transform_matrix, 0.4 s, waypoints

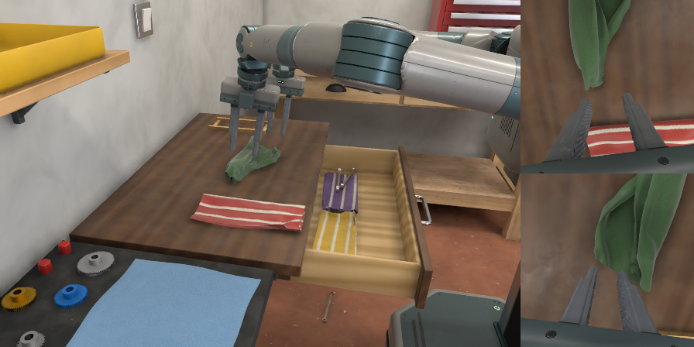R 698 -133 878, 9 5 -99, 100 0 9, 30. L 733 123 923, 14 -9 -99, -99 0 -14, 45. Base. Camera 492 1058 1333, 19 -88 -45, -98 -21 1
right matrix: -0.002 0.996 0.090 0.698 0.999 -0.003 0.046 -0.133 0.046 0.090 -0.995 0.878; gripper: 0.030
left matrix: -0.009 -0.991 0.137 0.733 -0.996 -0.003 -0.086 0.123 0.085 -0.137 -0.987 0.923; gripper: 0.045
base: 0.000 0.000 0.000

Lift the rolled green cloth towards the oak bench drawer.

right matrix: -0.001 0.998 0.067 0.685 1.000 0.001 0.002 -0.108 0.002 0.067 -0.998 0.860
left matrix: -0.008 -0.992 0.129 0.733 -0.997 -0.002 -0.074 0.123 0.074 -0.129 -0.989 0.923
